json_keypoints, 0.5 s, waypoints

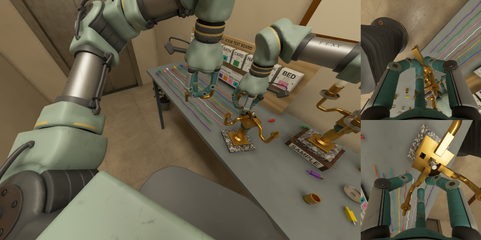R 544 -31 169, 3 -3 -100, -59 81 -4, 31, tips 0 -29 147, 16 10 144, -20 11 146. L 411 131 278, 6 9 -99, 79 61 10, 5, tips 0 15 146, 6 -7 143, -4 -6 143. Base. Camera 99 36 498, 61 30 -73, 44 -90 0
{"right": {"points": [540.8, -27.5, 288.8, 559.3, -51.6, 169.9, 529.1, -10.2, 167.9], "thumb": [0.0, -29.3, 146.6], "index": [15.6, 10.3, 144.4], "middle": [-19.9, 11.4, 146.2]}, "left": {"points": [403.4, 120.4, 397.6, 420.9, 138.4, 279.6, 401.1, 123.0, 277.0], "thumb": [0.0, 15.0, 146.3], "index": [6.1, -6.6, 143.2], "middle": [-4.5, -6.3, 143.1]}, "base": [0.0, 0.0, 0.000]}

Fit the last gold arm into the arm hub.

{"right": {"points": [540.3, -30.2, 301.4, 560.8, -57.3, 182.6, 526.3, -10.1, 180.3], "thumb": [0.0, -24.8, 146.4], "index": [28.8, 15.4, 147.6], "middle": [-21.5, 12.5, 146.5]}, "left": {"points": [403.2, 120.6, 398.0, 420.7, 138.5, 280.0, 400.9, 123.1, 277.4], "thumb": [0.0, -5.4, 134.6], "index": [-11.5, 6.4, 129.5], "middle": [11.4, 6.9, 129.2]}, "base": [-0.1, -0.1, 0.000]}
